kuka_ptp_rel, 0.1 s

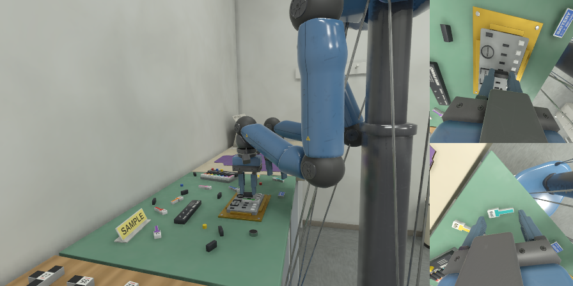R joints 17 -30 131 -6 -103 107, 228 -283 835, -6 -8 -99, -81 58 0, 73. L joints -42 -9 121 0 -111 -48, 293 23 858, 0 0 -100, -100 -1 0, 31. Torso joints 700. Base. Camera 95 885 1161, 34 -93 -15, -94 -33 -5

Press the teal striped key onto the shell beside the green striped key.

L: PTP_REL {A1 -0.01, A2 -0.04, A3 0.05, A4 0.00, A5 0.01, A6 0.01}
L: GRIP(21.6)
